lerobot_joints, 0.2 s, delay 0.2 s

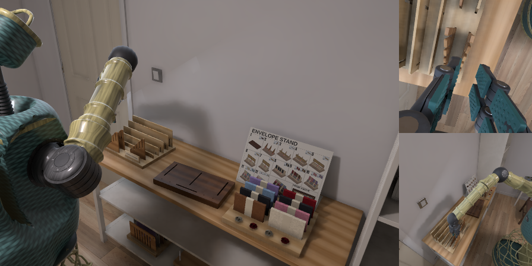R joints 119 -15 45 69 -38 -60 -22, 769 289 1002, 0 1 -100, -98 18 0, 24. Torso joints 684. Base. Camera -430 -869 1744, 80 39 -45, 45 -89 3
{"j1.pos": 118.8, "j2.pos": -15.0, "j3.pos": 45.0, "j4.pos": 69.2, "j5.pos": -37.6, "j6.pos": -60.0, "j7.pos": -22.5, "grip.pos": 21, "t1.pos": 683.8, "forward.pos": 0.0, "left.pos": 0.0, "turn_left.pos": 0.0}

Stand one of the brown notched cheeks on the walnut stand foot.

{"j1.pos": 116.1, "j2.pos": -15.8, "j3.pos": 42.9, "j4.pos": 69.1, "j5.pos": -38.3, "j6.pos": -57.1, "j7.pos": -22.4, "grip.pos": 21, "t1.pos": 683.8, "forward.pos": 0.1, "left.pos": 0.0, "turn_left.pos": 0.0}
